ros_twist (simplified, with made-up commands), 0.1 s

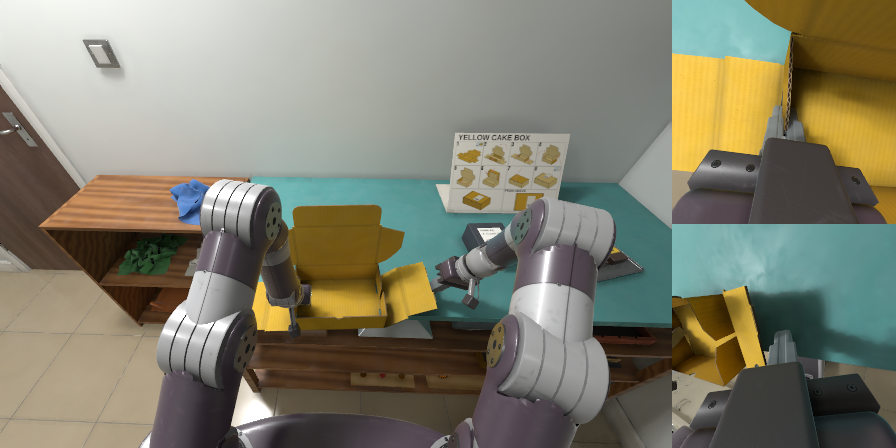R 486 -255 859, 18 42 -89, 7 -91 -42, 0. L 467 128 821, 47 1 -88, 1 -100 -1, 7. Base. Camera 23 1 1542, 72 2 -69, 3 -100 0

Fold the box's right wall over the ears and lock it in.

right_twist: {linear: {x: -0.003, y: 0.079, z: 0.073}, angular: {x: 0.00, y: 0.00, z: 0.00}}
right_gripper: {position: 0.015}
left_twist: {linear: {x: 0.000, y: 0.000, z: 0.000}, angular: {x: 0.00, y: 0.00, z: 0.00}}
left_gripper: {position: 0.000}
cmd_vel: {linear: {x: 0.000, y: 0.000}, angular: {z: 0.00}}
